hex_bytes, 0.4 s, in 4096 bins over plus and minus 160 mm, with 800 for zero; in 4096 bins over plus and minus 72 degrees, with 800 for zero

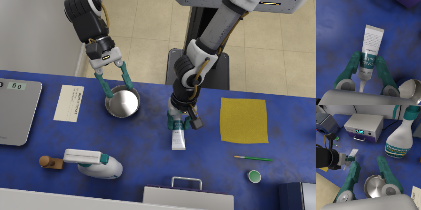R -95 535 244, 37 54 -75, -88 -5 -47, 36. L 62 688 195, -7 90 -43, -100 -9 -2, 30. Camera 750, 0 94 35, 100 0 0

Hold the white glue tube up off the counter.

878496A6789E82B7C9873A665A96A37607413F5A8F
